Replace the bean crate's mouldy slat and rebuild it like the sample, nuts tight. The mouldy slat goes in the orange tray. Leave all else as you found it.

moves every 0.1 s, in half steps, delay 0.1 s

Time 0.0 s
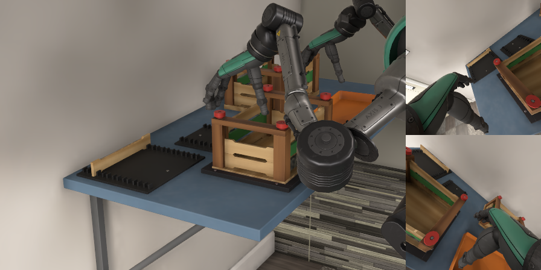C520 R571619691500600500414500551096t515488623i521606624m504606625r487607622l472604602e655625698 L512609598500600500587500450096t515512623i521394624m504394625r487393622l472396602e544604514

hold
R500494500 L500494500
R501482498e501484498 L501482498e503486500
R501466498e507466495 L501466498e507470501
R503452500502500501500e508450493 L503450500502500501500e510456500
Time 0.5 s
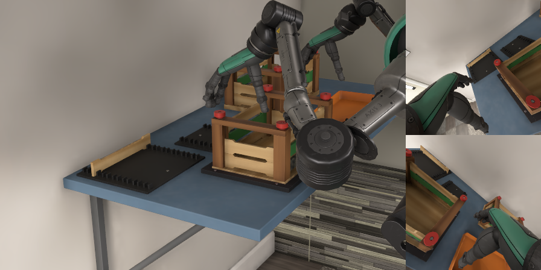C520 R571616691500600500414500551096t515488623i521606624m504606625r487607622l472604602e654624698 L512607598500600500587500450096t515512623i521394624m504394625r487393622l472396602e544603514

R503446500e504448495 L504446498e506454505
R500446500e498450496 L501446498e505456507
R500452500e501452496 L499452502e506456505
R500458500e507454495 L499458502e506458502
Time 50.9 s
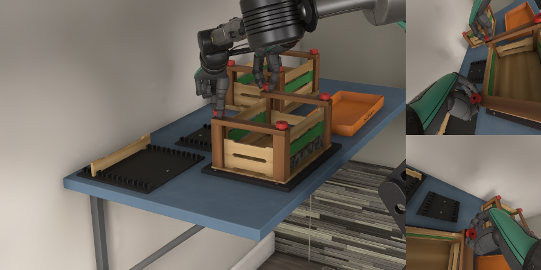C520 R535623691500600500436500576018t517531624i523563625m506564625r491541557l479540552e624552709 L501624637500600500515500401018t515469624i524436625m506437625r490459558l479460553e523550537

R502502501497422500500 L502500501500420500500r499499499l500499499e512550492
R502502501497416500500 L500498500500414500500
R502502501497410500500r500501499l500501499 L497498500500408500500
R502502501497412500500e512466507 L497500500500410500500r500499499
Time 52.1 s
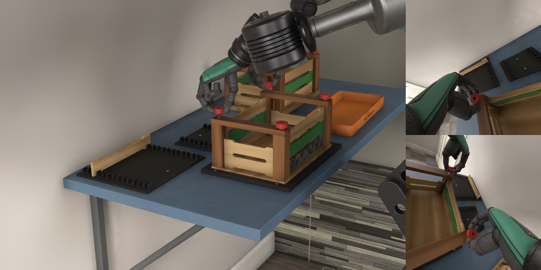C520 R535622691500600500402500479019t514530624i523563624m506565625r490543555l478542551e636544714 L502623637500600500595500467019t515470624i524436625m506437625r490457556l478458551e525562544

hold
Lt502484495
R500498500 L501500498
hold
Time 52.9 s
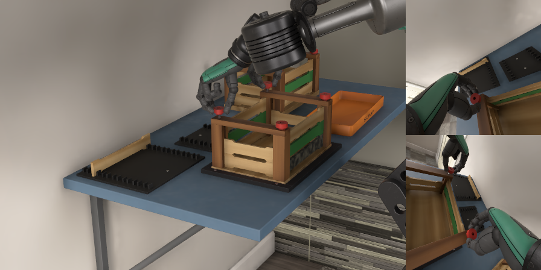C520 R535622691500600500402500479019t514530624i523562625m506564625r490543556l478542551e636544714 L502623637500600500594500467019t515470624i524436625m506437625r490457556l478458551e525562544

R520466536 L483466461500526500500
R537484566e544492510 L468482431500548500500
R544504582e552502509 L458492409500562500500t501483495m500507497
R543526584500498500500e545514505 L457498404498566499500t502481494i498512496m500508497
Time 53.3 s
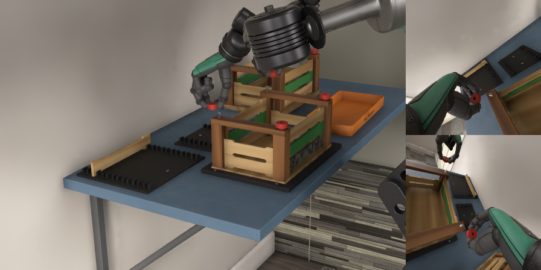C520 R540616701500600500402500479019t514530624i523562625m506564625r490543556l478542551e642542716 L497617627500600500584500446019t515470624i524436625m506437625r490457556l478458551e526558533

R532556562e520524501 L459500405500564500500t502478493i498513496m500509496
R518578535e497530497 L459502411501562498500t502477492
R507590513t502516496e484536495 L458510415501560498500
R503594505t502517495m500490497e478540492 L460520419500556500500i498514495
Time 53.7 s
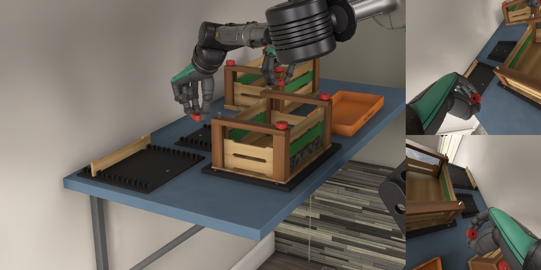C520 R546629712500600500402500478019t514530624i523562625m506564625r490543556l478542551e647546716 L489618608500600499552499414018t515470624i523436625m506437625r490457556l478458551e532550513

R500594503t502520494i499493498m499489496e473544489 L467540432502548501500
R500596500t502522492i499491497m499488495e471548485 L478570454503534500500
R500588500e475548483 L489596476501520498500
R500572500e481542485 L498608493
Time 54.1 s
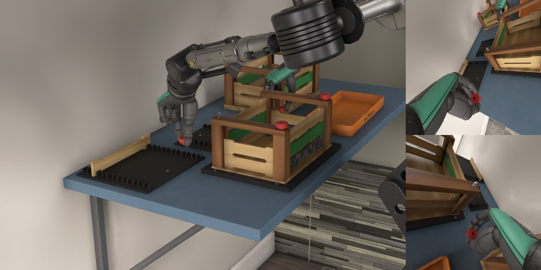C520 R546647712501600500402501478018t515530624i523562625m506565625r490543556l478542551e641555714 L483626596500600500526500403018t515470624i524436625m506437625r490457556l478458551e535551510

R500552500t501519494i499493497m500489495e487532487 L500606500
R500532500t500514496i499495498m500491496 L502600501
R500516500 L502588501
R501508498 L502570501
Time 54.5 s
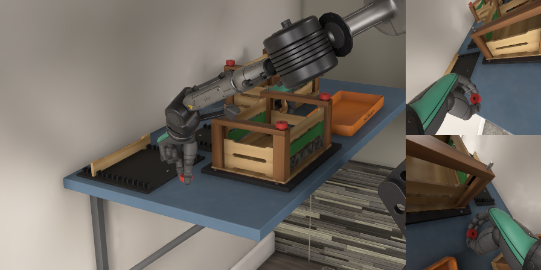C520 R546659712500600500402500478018t515530624i524563625m506565625r490543556l478542551e638563711 L482651595501600500522500403018t514470624i524436625m506437625r490457556l478458551e533560516

Rt501516495 L500550500
Rt501518494i499493498m500490496 L500534500t503480493i498512496
Rt502521493i499492498m500489496 L500520500t502485495i499510497m500506497
Rt502522492m500488495 Lm500506498
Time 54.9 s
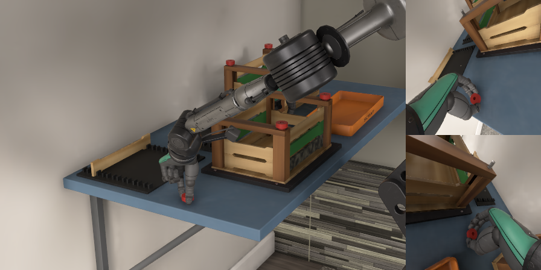C520 R546659712500600500402500478018t515530624i524562625m506564625r490543556l478542551e638563711 L482660595500600500522500403019t515470624i523436625m506437625r490457556l478458551e534567521

Lt502482495i498511497m500506498
Ri498492497 Lt502479493i498512496m500508497
L501506498500500500500t503477492i498513495m500509496
hold
Li498513496
Rt501512497i500495499m500493498 L500504500t501487496i498507498m499505498
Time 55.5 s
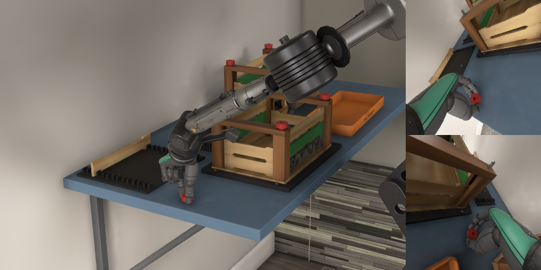C520 R546659712500600500402500478018t515531624i523563625m506564625r490543556l478542551e638563711 L482660595500600500523500403018t515470624i524437625m507437625r490457556l478458551e534567521

R500500500t500501500i500499500m500499500 L502502501t500499500i500501500m500501500
Rt500499500i500501500m500501500 Lt500501500i500499500m500499500
Rt500499500i500502500m500502500 Lt500502500i500499500m500498500
Rt500499500i500502500m500502500 L501502498t500502500i500498500m500498500
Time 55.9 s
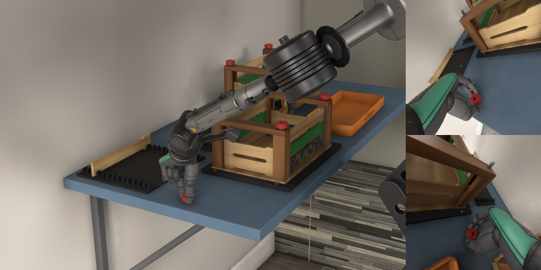C520 R546659712500600500402500478020t515529624i524563625m506565625r490543556l478542551e638563711 L482660595500600500523500403020t515471624i524436625m506437625r490457556l478458551e534567521

Rt500498500i500503500m500503500 Lt500503500i500498500m500498500
R500490500t500491500i500508500m500509500r500499502l500499501 L500492497t500509500i500491500m500491500r500501502l500501502
R500472500t500485500i500511500m500513500r500498506l501498505 L500470497t501514500i499486499m500489500r500502506l500501503e494474488
R500444500500506500500t500489500m500509500r500499504l500499504 L500440500500510500500t501511500i499489500r500501504l501503504
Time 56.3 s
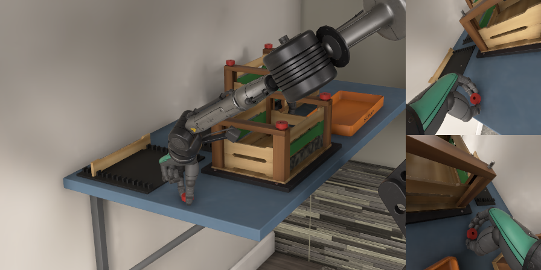C520 R546659712500600500402500478028t515526624i524568625m506570625r490543556l478541551e638563711 L482660595500600500523500403028t514475624i524432625m506432625r490457556l478459551e534567521

R503418500500518500500t500495500m500503500r500497504l501499506 L501408498500528500500t500504500i499496500r500503504l501501505
R500396500500530500500i500502500r500498504e524416522 L501390498500544500500m500498500r500502504l500500503
R501390498498538499500l501499504e527422517 L501382498500554500500i500501500l500500503
R503392493498544499500l500500502e540448511 L504384501500560500500
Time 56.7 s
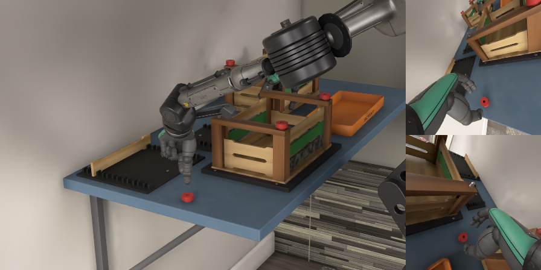C520 R546646712500600501401500486047t515516624i524576625m506578625r490540562l479540556e642551715 L482646595500600500510500401047t515485624i523422625m506423625r490460561l479461556e533559517

R509396482500556497500r500500502e546478506 L521394506500572500500r500500502l500500502
R518408468500568497500 L540414514498580499500
R531438445501576498500r500501501 L562444525498586499500r500499501
R542470426501580498500r500501501 L580476528498586499500r500499501l501500501
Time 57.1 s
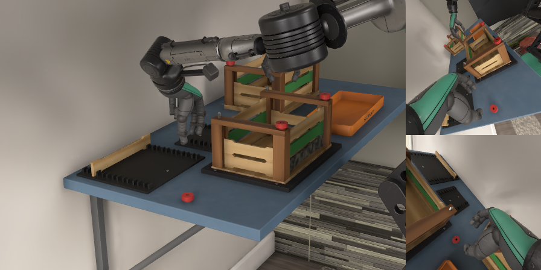C520 R548621708501600500404501528046t515516624i524577625m506578625r490539565l479539559e651543717 L486622596499600500457500410046t515484624i523422625m506423625r490461565l478461559e530554519

R546490414501584498500 L589492533498588499500
R549498411501584498500e437518493 L590498534498588499500e483506550
R550502409501582498500e416518486 L590500534498588499500e484506554
R550502412500580497500e405520477 L593500534500586497500e486508558
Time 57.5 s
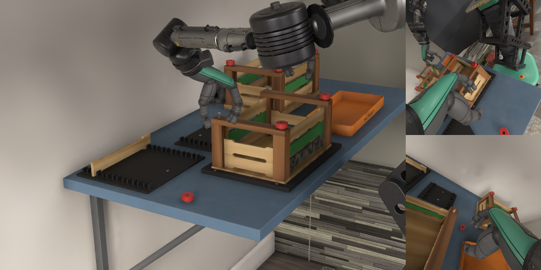C520 R558617692499600500436500577046t515516624i524577625m506578625r490540566l479539559e645546716 L504619603499600500412499452046t515484624i523422625m506423625r490460566l479461560e527555528

R549502414501578496500e404528469 L595500535501586498500e488506560
R546504421501570496500e415534465 L593500534500584500500e490506564
R535506438501554496500e433524469 L587500532499582502500e492506568
R524508458500536497500e452510477 L579500530498574499500e496506566
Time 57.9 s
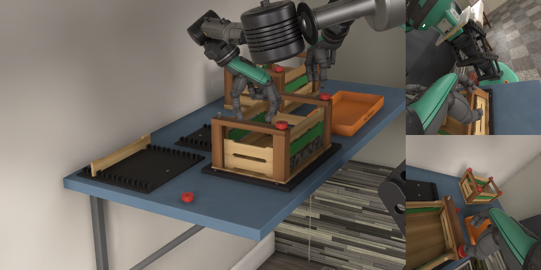C520 R566617676499600500480499598046t515516624i524577625m506578625r490540566l479539559e627551711 L521619609500600501400500505046t515484624i523422625m506423625r490460566l479461560e524557540

R512508479500518497500e474502487 L561502523498556499500
L541504515500538500500
L521502506500518500500
hold
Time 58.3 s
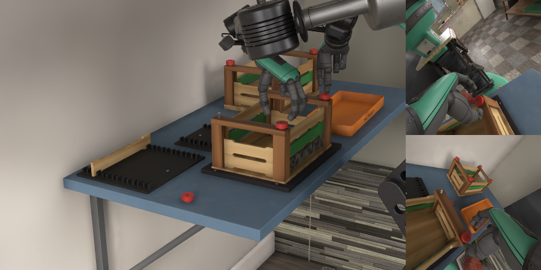C520 R570618669499600501503499600046t515516624i524577625m506578625r490540566l479539559e621552708 L536619615500600500414500550046t515484624i523422625m506423625r490460566l479461560e524558551

R501500498498500499500
hold
R501504498t500504500i500497500m500497500 L500504500t500497500i500503500m500503500
R500514497t500509500i500491500m500491500 L500514500t500491500i500509500m500509500
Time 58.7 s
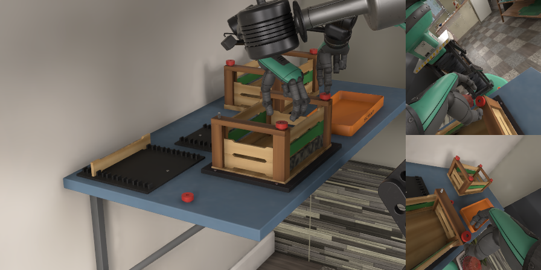C520 R570618669500600500503500600046t515516624i524577625m506578625r490540566l479539559e621552708 L537619615500600500416500554046t515484624i523422625m506423625r490460566l479461560e524558552

R500524497t500512500i500489500m500488500 L500524500t500489500i500511500m500511500
R498528499t500511500i500489500m500488500 L499528502t500490500i500511500m500511500
R498524499t500510500i500491500m500493500 L497524500t500491500i500510500
Rt500503500i500496500m500495500 L498512499t500496500i500505500m500505500
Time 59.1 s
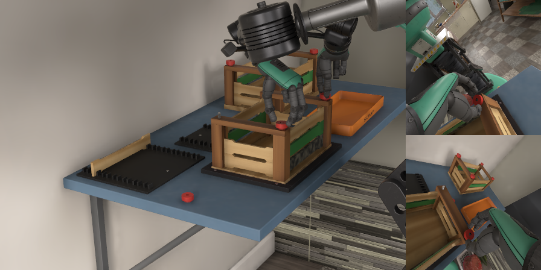C520 R570623668500600500503500600024t515527624i524566625m506566625r490540566l479539559e621555707 L537624615500600500416500554026t515474624i524433625m506433625r490460566l479461560e524560553

R501504498t500501499i500501500m500498499 Lt501500500i500501500m500501500
Rt501514496i499495498m500492497r500500498l500500499 Lt502487496i499506497m499506497r500500498l500500498
R500502500500492500500t503526490i498488496m499487494r500500497l500500497 L500502500500492500500t503475491i498512496m499512495r500500497
R500502500500468500500t503531487i498485495m499484493l501500497 L500502500500468500500t504468487i498515494m499515493l500500497
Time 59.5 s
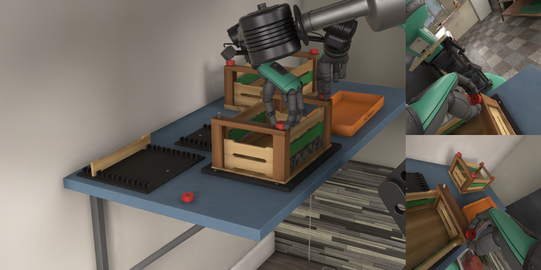C520 R570624668500600500503500600021t515529624i524564625m506565625r490540566l479539559e620555707 L537625615500600500416500554021t515473624i524437625m506436625r490460566l479460560e524560553

R500500500500440500500r500500497e528466523 L500500500500440500500t504470488r500500497
R502500501497412500500t502530487i498485495m500483493r500500497l501501498 L501500498500412500500t504469487i497517494m500515493r500500497l501500498
R502500501497394500500l500500498 L501500498501394498500m500515494r500500497l501499498e510498411
R500500500499388502500r500500497l500500498 L501500498501386498500r500500497l501499498
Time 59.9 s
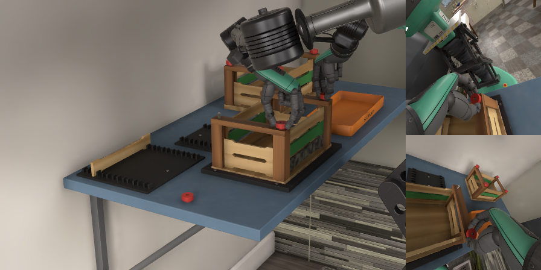C520 R570624668500600500464500593017t516531624i524562625m506564625r490540562l479540556e626550711 L537625615500600500402500518018t514471624i524437625m506437624r490460562l479460557e525561544

R501500498499386502500t502531487l500500498e604458527 L501500498500386500500r500500497l500500498
R501500498497386500500r500500497l500501498 L501500498500386500500l500500498
R501502498497388500500e599478511 L501500498501388498500r500499498l500500498
R501502498497396500500 L501500498503396500500
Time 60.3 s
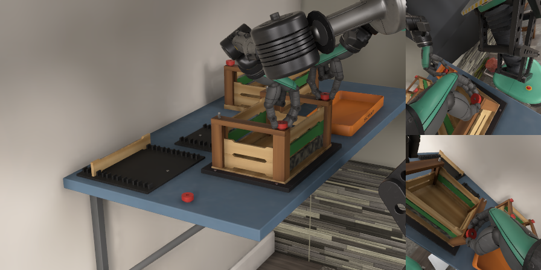C520 R570624669501600500407501538017t516530624i525561625m506564625r491540559l479540553e647541716 L537625615500600499420499441018t514471624i523437625m507438625r491460559l479460554e529559525

R503502497496406502500r499501498l500501498 L501502498502404501500r499499499l500499498
R500502497496424502500 L500500500500422500500e517482463
R500500497497444500500 L500500500501442498500r499499499
R500502497497456500500r500502499 L500500500503454500500e514506483
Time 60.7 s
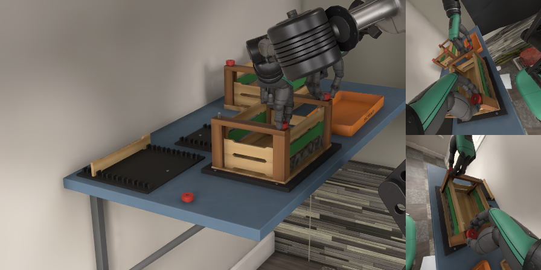C520 R570624669500600501403501477017t515530624i524561625m506564625r490541557l478541552e655535717 L537625615500600499469499405018t514470624i523437625m507438625r490459557l479459552e534556512

R500502497498460499500e456452490 L500500500502458501500
R500500500500460500500e469468493 L500500500500460500500t505469487r500498499
R498502499500458500500 L500500500500458500500
R498502499498448499500e510552510 L500502500500448500500
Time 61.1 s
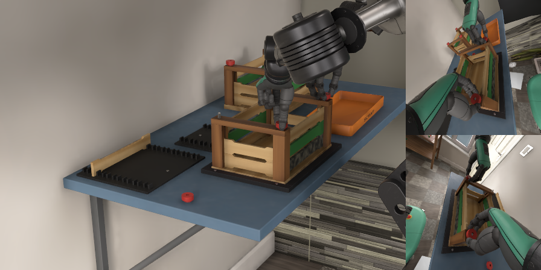C520 R570624669500600501418500443017t515530624i524561625m506563625r490543556l478542551e649526716 L537625615500600500506500400018t514470624i523437625m507438625r490458556l478459551e536557509

R498502499498440499500e514572508 L502502501500438500500
R500502500497436500500 L502500501500434500500t504472489i498515495m499513494
R498500499497422500500 L500500500500422500500t505469487i498517494m499515493
R498502499498402499500 L500502500500404500500
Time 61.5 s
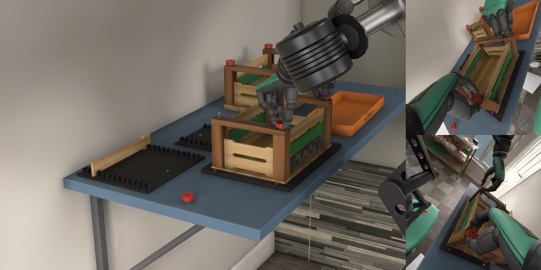C520 R570624669500600501446500416017t516530624i524561625m506563625r490543556l478542551e650537717 L537625615500600500545500411018t515471624i523437625m506438625r490457556l478459551e537561510

R498502499498390499500t502530487i497488495m499485493 L500502500500390500500
R498500499497386500500e405516477 L499500502500386500500t504469487
R498500499497404500500 L499500502500406500500
R498500496498436499500t502531487 L500500500498436499500
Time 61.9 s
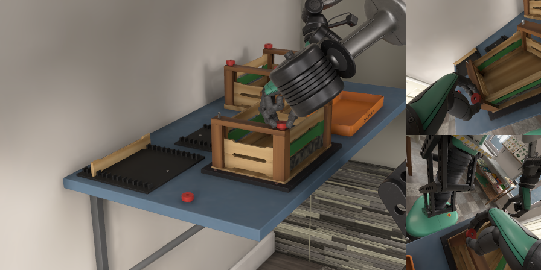C520 R570624669500600500507500400017t516530624i524561625m506563625r490543556l478542551e635542714 L537625615500600500589500455018t515471624i525437625m507438625r490457556l478459551e536575524

R498500496501458498500 L500500500498456499500
R500500497501464498500 L500500500498464499500
R500500497501464498500t500531487i497485495e467496486 L500502500498466499500e504518537
R500500497500464500500 L500502503498468499500e483490540
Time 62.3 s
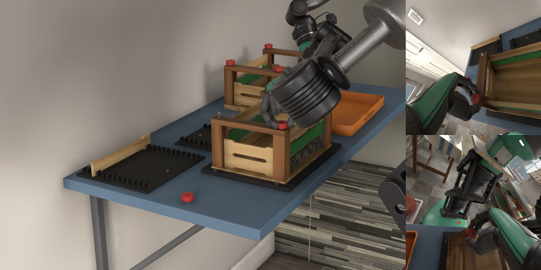C520 R570624669500600500552500415017t517530624i524562625m505563625r490543556l478542551e626543711 L537625615500600501600500502018t514471624i525438625m507438625r490457556l478459551e538583534

R500500497500464500500 L502502504498466499500t505470488i497515494m499513494e447436553
R500502497501454498500 L500502503498456499500t506469487i496516494m499514494e429396572
R500502497501444498500 L500502500498446499500e440396578
R500500497498458499500t499531487 L498500499498460499500e469436555
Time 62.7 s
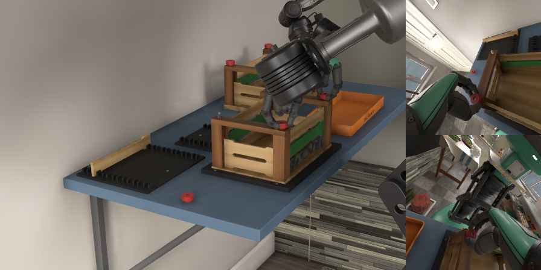C520 R570624669499600500574500433017t517530624i523562625m505563625r490543556l478542551e620542708 L537625615500600501596500529018t514470624i524438625m506438625r490457556l478459551e530573545

L498500499498482499500
R500500497501496498500
hold
Rt498525491i499488496m500488495 Lt504474490i499514495m500511495
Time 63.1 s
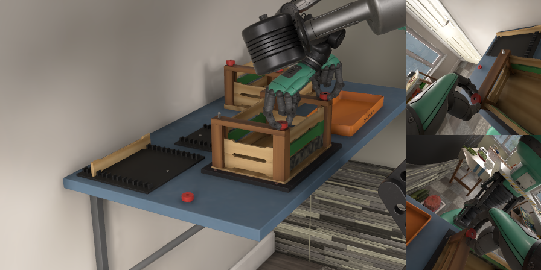C520 R570624669500600499585500448017t517530624i523562625m505563625r490543556l478542551e616542706 L537625615499600501588500547018t515471624i523437625m506438625r490457556l478459551e526565551

Rt499510497i500495498m500495498 Lt501490497i500505498m500504498
R498498499500502500500t500499500i500501500m500501500 L500500500498502499500t499500500i500499500m500499500
R498498499500510500500t500499500 L500498500498510499500t499501500i499499500m500499500
R498500499501524498500t500499500i499502500m500502500 L500500500500526500500t499501500i499498500m500498500
